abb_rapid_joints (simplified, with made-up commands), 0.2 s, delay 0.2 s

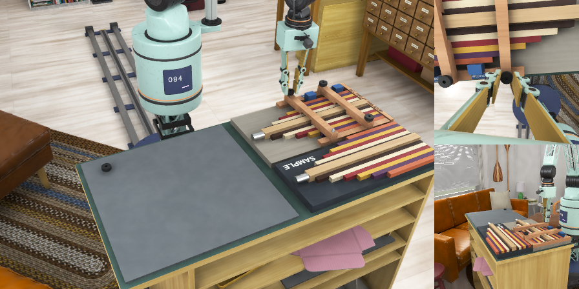R joints -33 32 129 0 19 40, 516 313 99, 0 0 -100, -13 -99 0, 28. Torso joints 100. Camera 1735 -456 927, -74 29 -61, 37 93 0
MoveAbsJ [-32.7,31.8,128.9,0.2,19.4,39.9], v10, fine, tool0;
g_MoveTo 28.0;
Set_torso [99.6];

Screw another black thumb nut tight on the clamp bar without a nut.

MoveAbsJ [-32.8,31.7,129.2,0.0,19.1,77.4], v10, fine, tool0;
g_MoveTo 17.4;
